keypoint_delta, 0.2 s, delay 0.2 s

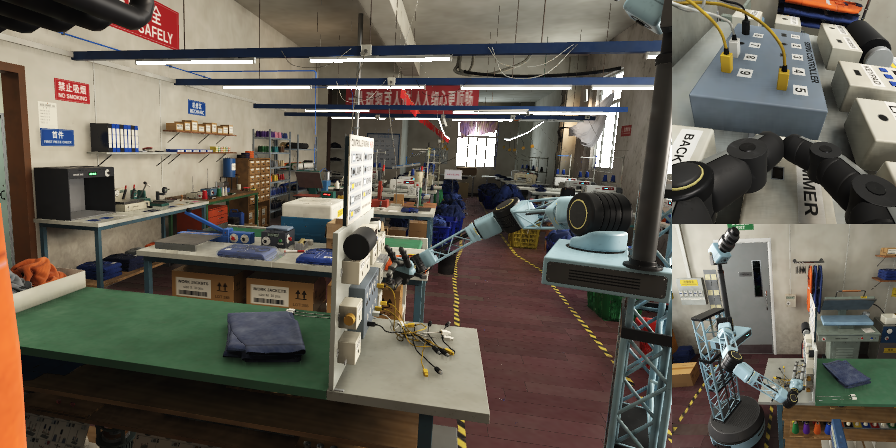R 230 496 1858, -52 -3 -86, 9 -100 -2, 0, tips 0 -12 176, 30 116 164, 0 8 178, -30 112 167. Base. Camera 702, 0 15 99, 100 -3 0

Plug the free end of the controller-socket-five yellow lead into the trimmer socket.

R497499501500501500500501500t500504498i500496504m500496498r500499501 B500500500
